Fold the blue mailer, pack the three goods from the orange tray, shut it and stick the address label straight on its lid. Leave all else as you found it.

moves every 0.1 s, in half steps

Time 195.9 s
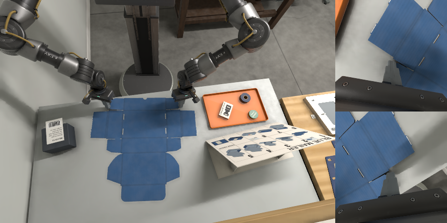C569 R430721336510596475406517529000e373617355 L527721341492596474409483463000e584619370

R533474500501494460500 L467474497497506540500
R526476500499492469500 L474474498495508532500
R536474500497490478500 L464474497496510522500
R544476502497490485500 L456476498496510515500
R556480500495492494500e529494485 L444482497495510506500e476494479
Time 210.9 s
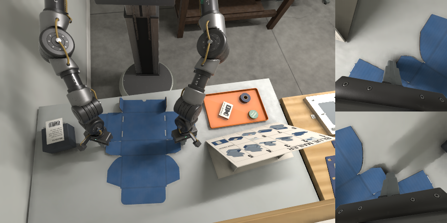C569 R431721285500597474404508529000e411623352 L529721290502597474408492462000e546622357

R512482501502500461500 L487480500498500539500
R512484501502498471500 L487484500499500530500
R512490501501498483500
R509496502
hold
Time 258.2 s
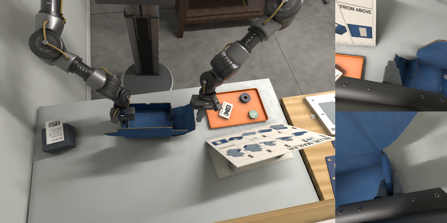C569 R457720306503588452400500495009e402628353 L545693311491586449401486494000e594598375

R499532502494500501507
hold
hold
R500518497493498499490 L511526499501500511500
R498510496 L518550504500500523500
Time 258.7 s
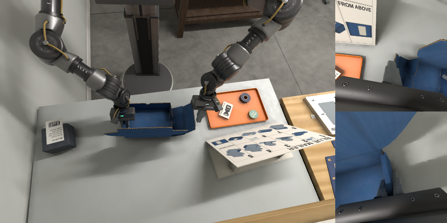C569 R457720306503588453400501495009e402628353 L546696311487585449402482494000e595599376

R499506494 L507568513499498530500
L481564518497498530514
L456536514498500519510
L446500501498500509519
L455474480
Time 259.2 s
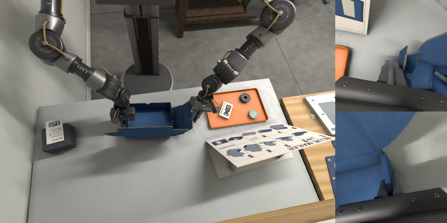C569 R457720306503588453400501494009e402628353 L538704314473581448406465494019e599610380

L475468468500500500531e480474477
Re500502500 L468470473
L449474484500500500527
L432486493
L429498493500500500521
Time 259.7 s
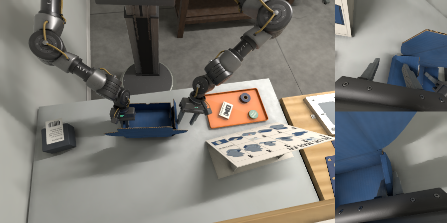C569 R457720306503588453400501494009e402628353 L527698309473581448406465494067e592606373

L435518495501500498500
L442532496501500498494
L447536497501500496500
L451532498501500493483
L464528497501500488500
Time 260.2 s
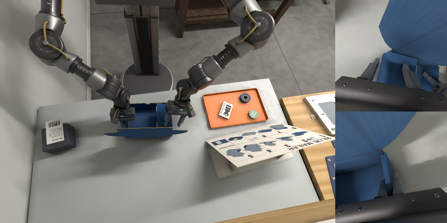C569 R457720306503588453400500494009e402628353 L514704308476582448405469494061e580611366

L478528498503500487495
L488528499501500486500
L493530499501502486495
L496530499501502486500e459506484
L498528499501500486495
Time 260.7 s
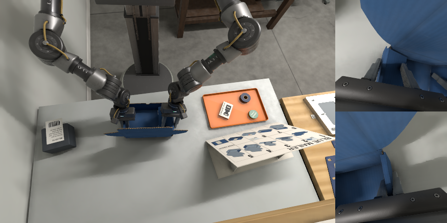C569 R457720306503588453400500494009e402628353 L511711308487585449402481494046e568614361

L500526497501500486500
L501528498501500486493
L501524498501500486500
L501522498501500486494
L503518500503500487500
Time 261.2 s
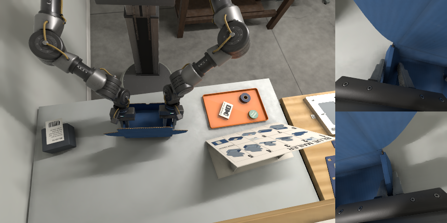C569 R457720306503588453400500494009e402628353 L511716308496586449401492494034e562616359

L500520500501500488490
L502522501501500488490
L500522503502500491490
L506514502501500496487
L510510503501500498490
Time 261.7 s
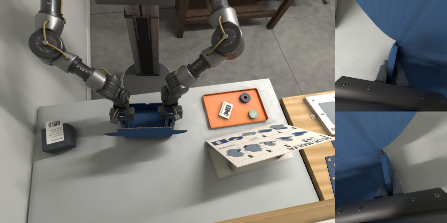C569 R456720306503588453400500494009e402628353 L513718308503586449400499493016e557617358

L509508502501500498491
L507504501503500500493
L503502500503500500495
L502500501503500500495
hold
hold
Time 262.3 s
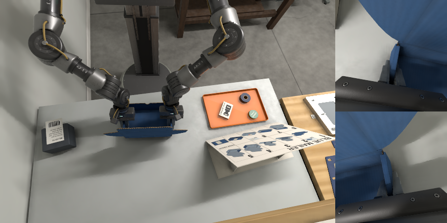C569 R456720306503588453400500494009e402628352 L514718309503586450400500494009e559617358

hold
hold
hold
L502496501
L500496503
L499496502502500501500
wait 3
